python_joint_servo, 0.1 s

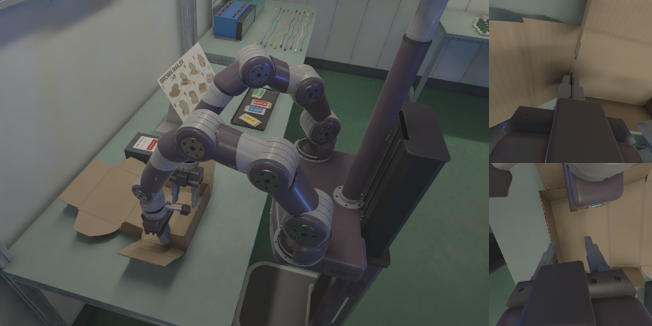R joints -27 30 25 92 31 29 -91, 427 56 888, 1 29 -96, 100 0 1, 54. L joints -4 38 29 84 0 36 4, 452 164 823, -12 1 -99, 1 -100 -1, 6. Torso joints 687. Base. Camera 129 670 1679, 14 -72 -68, -97 -24 6
right.servo_j([-0.463, 0.526, 0.432, 1.603, 0.547, 0.502, -1.584])
right.gripper.move(0.054)
left.servo_j([-0.063, 0.664, 0.508, 1.463, -0.001, 0.629, 0.076])
left.gripper.move(0.006)
torso.move(0.687)
base.move(0.000, 0.000, 0.000)

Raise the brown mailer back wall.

right.servo_j([-0.522, 0.466, 0.486, 1.687, 0.587, 0.430, -1.581])
right.gripper.move(0.043)
left.servo_j([-0.063, 0.675, 0.522, 1.468, -0.003, 0.603, 0.077])
left.gripper.move(0.005)
